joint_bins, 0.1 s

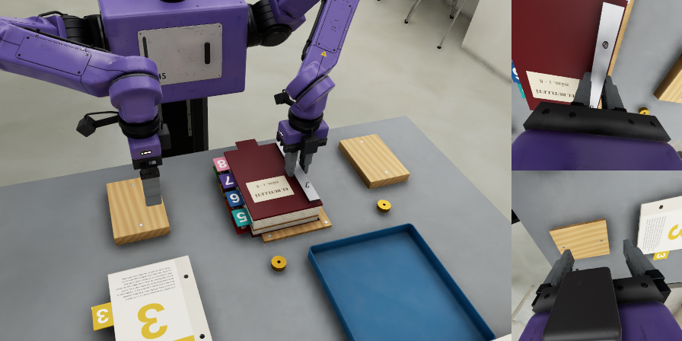R joints 128 39 64 105 -31 -100 -1, 470 -143 136, 0 0 -100, 100 -1 0, 94. L joints 151 25 27 114 -24 -65 59, 452 179 71, -1 0 -100, 1 100 0, 23. Torso joints 615. Base. Camera 1090 -183 726, -68 28 -68, 33 94 6

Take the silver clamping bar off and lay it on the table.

128 128 128 128 128 128 128 255 130 128 128 128 130 125 128 1 128 128 128 128
